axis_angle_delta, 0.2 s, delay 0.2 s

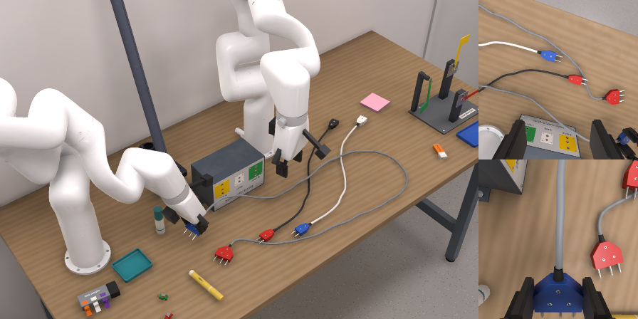R 236 -85 901, 4 30 -95, 99 9 7, 46. L 370 137 1071, 0 0 -100, 21 -98 0, 62. Camera 1166 -759 2190, -54 49 -68, 68 73 -1

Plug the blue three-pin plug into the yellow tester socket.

right position: 0.5 3.2 1.7; rotation: 0.63 0.41 -0.66 27.2; gripper: 3.3
left position: -0.1 -0.2 -0.4; rotation: 0.01 -0.03 1.00 0.7
